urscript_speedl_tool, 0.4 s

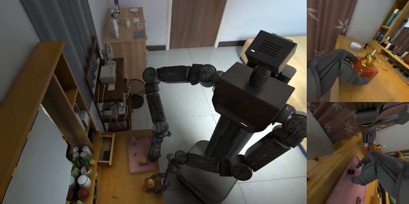R -15 1025 466, -42 91 -4, 11 1 -99, 16, tips 12 19 105, 13 59 105, 5 37 62, -8 34 55, -18 33 50. L -6 1014 315, -91 41 -12, -13 1 99, 53, tips 16 -9 105, 16 -75 107, 5 -74 105, -11 -74 102, -23 -72 92. Base. Camera 1805, 0 75 66, 100 0 0

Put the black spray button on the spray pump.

speedl(in_tool([0.007, 0.000, 0.017, 0.00, 0.00, 0.02]), a=5) # right
rq_move(233) # right
set_thumb([0.000, 0.015, 0.000]) # right
set_index([0.001, -0.016, 0.000]) # right
set_middle([0.000, 0.000, 0.000]) # right
set_ring([0.000, 0.000, 0.000]) # right
set_little([0.000, 0.000, 0.000]) # right
speedl(in_tool([0.000, 0.000, 0.000, 0.00, 0.00, 0.00]), a=5) # left
rq_move(135) # left
set_thumb([0.000, 0.000, 0.000]) # left
set_index([0.000, 0.000, 0.000]) # left
set_middle([0.000, 0.000, 0.000]) # left
set_ring([0.000, 0.000, 0.000]) # left
set_little([0.000, 0.000, 0.000]) # left
set_base([0.000, 0.000, 0.000])
